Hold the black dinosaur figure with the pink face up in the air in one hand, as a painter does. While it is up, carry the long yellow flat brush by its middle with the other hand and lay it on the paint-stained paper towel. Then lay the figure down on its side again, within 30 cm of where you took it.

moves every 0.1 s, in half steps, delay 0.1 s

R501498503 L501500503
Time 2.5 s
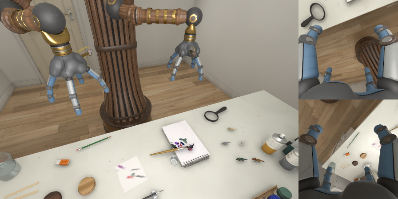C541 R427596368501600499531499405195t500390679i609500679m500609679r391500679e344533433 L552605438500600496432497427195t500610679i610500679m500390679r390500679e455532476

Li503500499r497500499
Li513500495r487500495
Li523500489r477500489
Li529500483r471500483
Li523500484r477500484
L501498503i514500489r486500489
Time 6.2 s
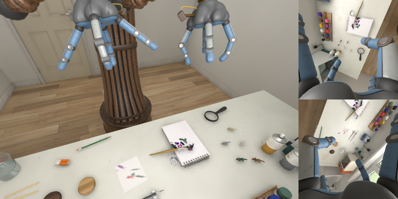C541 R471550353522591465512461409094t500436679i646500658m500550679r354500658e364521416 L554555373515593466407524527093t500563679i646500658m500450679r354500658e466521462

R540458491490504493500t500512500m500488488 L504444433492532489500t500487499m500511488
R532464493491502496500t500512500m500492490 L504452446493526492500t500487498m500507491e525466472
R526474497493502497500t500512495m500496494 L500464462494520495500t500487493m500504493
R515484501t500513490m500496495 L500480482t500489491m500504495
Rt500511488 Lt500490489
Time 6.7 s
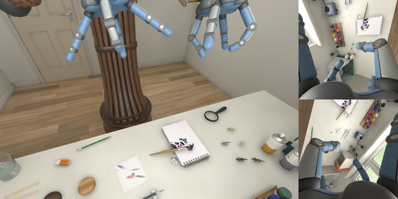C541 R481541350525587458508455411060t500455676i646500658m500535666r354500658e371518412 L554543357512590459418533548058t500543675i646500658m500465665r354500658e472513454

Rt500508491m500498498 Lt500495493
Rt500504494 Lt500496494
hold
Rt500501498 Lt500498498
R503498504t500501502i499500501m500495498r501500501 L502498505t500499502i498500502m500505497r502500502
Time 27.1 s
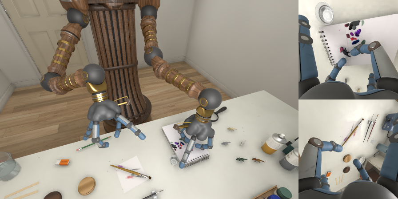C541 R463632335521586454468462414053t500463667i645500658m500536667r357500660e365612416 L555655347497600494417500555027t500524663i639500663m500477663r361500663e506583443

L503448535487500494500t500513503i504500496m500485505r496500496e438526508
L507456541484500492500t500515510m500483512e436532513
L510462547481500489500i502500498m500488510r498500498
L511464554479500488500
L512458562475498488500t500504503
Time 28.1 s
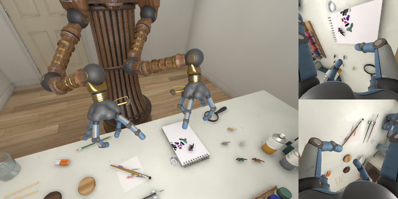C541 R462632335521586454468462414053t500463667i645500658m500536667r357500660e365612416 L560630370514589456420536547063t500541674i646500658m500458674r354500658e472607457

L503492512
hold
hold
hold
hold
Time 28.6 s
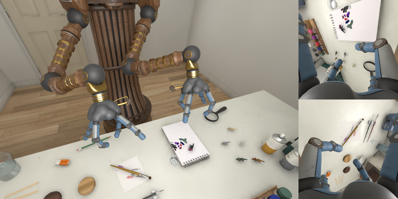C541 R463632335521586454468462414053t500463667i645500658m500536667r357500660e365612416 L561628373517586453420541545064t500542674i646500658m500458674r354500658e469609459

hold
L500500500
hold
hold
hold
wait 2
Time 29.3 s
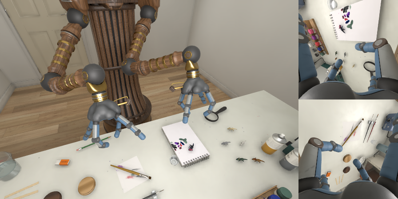C541 R463632335521586454468462414053t500463667i645500658m500536667r357500660e365612416 L561628373517586453420541545064t500542674i646500658m500458674r354500658e469609459

hold
hold
hold
hold
hold
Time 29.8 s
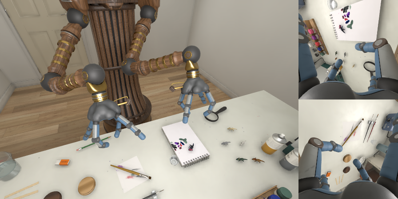C541 R463632335521586454468462414053t500463667i645500658m500536667r357500660e365612416 L561628373517586453420541545064t500542674i646500658m500458674r354500658e469609459

done
